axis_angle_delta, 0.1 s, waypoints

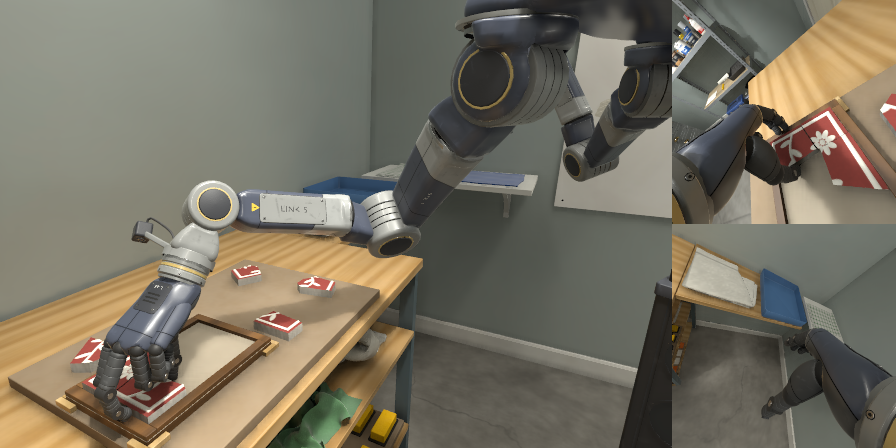R 508 -326 1177, 0 0 -100, 100 0 0, 96, tips 15 -12 123, 21 106 124, 4 106 125, -13 107 122, -28 104 102. L 250 623 912, -2 4 -100, 53 -85 -4, 60, tips 15 -9 124, 24 -84 125, 7 -84 126, -10 -40 65, -21 -40 58. Base. Camera -235 653 1253, 81 -51 -29, -54 -84 0

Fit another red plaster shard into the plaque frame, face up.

right position: 0.0 0.0 0.0; rotation: 0.03 -1.00 0.02 0.1
left position: 0.2 0.1 1.2; rotation: -0.96 0.20 0.21 0.7; gripper: 7.2; thumb: 0.0 0.6 0.0; index: 0.0 -0.6 0.0; middle: 0.0 -0.6 0.0; ring: 0.0 0.0 0.1; little: 0.0 0.0 0.1
base: 0.0 0.0 0.0
